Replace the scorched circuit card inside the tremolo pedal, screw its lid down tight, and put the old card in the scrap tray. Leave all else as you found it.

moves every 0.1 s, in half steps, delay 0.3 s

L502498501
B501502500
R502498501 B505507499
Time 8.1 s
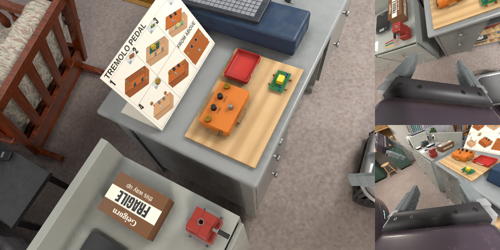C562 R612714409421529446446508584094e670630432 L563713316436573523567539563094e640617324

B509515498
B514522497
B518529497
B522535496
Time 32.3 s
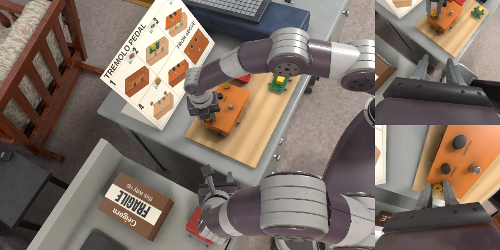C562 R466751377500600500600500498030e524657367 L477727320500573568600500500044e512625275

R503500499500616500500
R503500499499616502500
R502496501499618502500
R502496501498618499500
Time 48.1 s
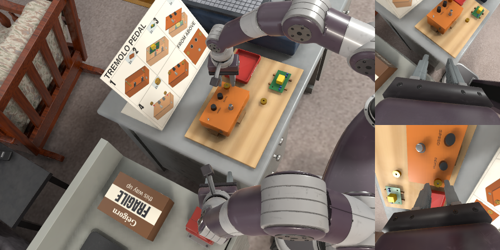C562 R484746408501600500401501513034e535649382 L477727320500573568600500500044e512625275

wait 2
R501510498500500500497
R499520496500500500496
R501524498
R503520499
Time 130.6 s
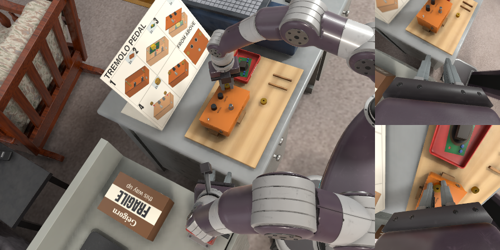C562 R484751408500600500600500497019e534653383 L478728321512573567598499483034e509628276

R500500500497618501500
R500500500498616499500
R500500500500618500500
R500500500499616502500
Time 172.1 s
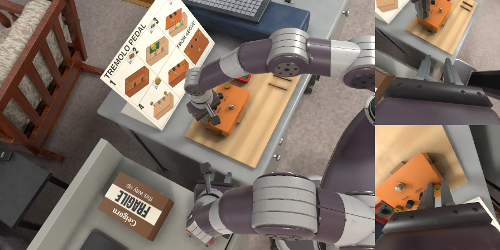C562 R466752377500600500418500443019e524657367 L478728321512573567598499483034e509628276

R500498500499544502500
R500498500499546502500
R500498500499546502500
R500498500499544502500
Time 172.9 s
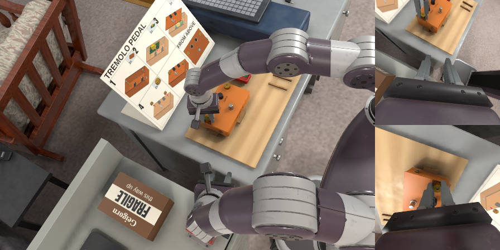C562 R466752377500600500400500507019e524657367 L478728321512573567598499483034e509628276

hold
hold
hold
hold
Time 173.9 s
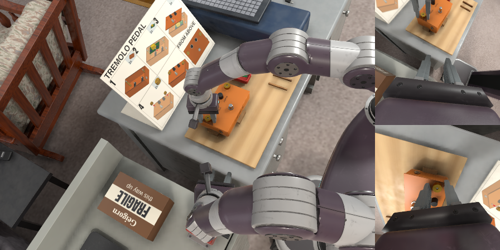C562 R466752377500600500400500510034e524658367 L478728321512573567598499483034e509628276

R511446498498500506503
R527436497491502514500
R546436495483502524507
R563444491477502534500
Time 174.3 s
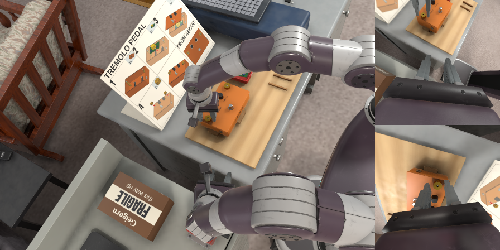C562 R467747377500600500400500509036e525655367 L477728321512573567598499483034e509628276

R574450490472504541506
R579454493472504543500
R581454493472504543506
R581454493472504543500
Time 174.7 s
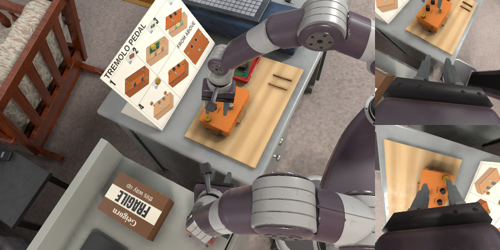C562 R477735375478597486403480512050e540638368 L478728321512573567598499483034e509628276

R570458494474502537503
R553466496481502529500e556494497
R533478497487502519500e528494499
Re508498503
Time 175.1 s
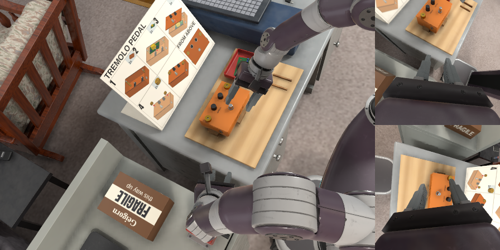C562 R494725374448580469414453522059e564629369 L478728321512573567598499483034e509628276

hold
hold
R503498499
hold
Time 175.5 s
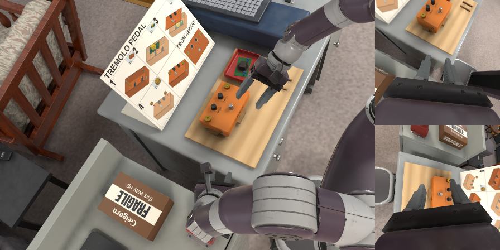C562 R500721373439571464421446527059e572628368 L478728321512573567598499483034e509628276

hold
hold
hold
hold
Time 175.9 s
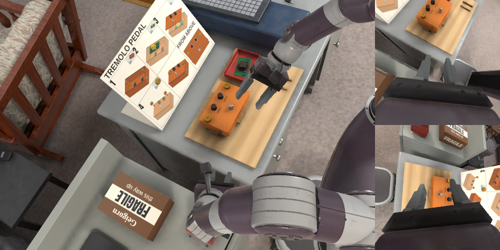C562 R500721373440571464420446527059e572628369 L478728321512573567598499483034e509628276

hold
hold
hold
hold
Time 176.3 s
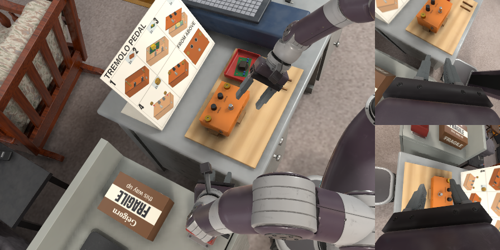C562 R500721373440571464420446527059e572628369 L478728321512573567598499483034e509628276

hold
hold
hold
hold
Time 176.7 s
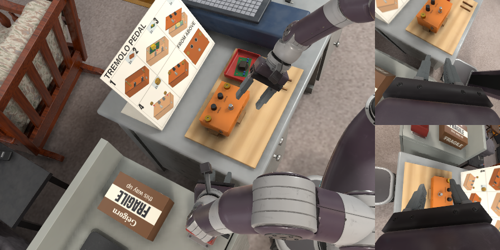C562 R500721373440571464420446527059e572628369 L478728321512573567598499483034e509628276

done
